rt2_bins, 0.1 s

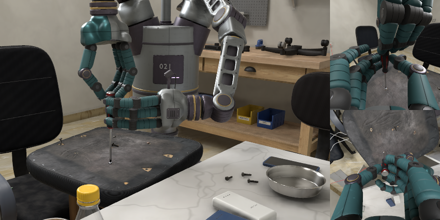R 823 -252 208, 1 4 -100, -39 92 3, 20, tips 0 -25 232, 37 14 235, 0 23 234, -37 21 235. L 839 -235 154, -1 -100 0, -100 1 0, 25, tips 0 27 231, 37 -65 235, 0 -25 233, -37 -21 237. Camera 2074 -178 461, -97 8 -25, 8 100 1

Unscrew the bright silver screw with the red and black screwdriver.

0 128 128 128 128 128 128 230 128 128 128 128 127 128 128 128 128 128 128 128 128 128 128 128 128 128 243 128 128 128 128 128 128 128 128 128 128 128 128
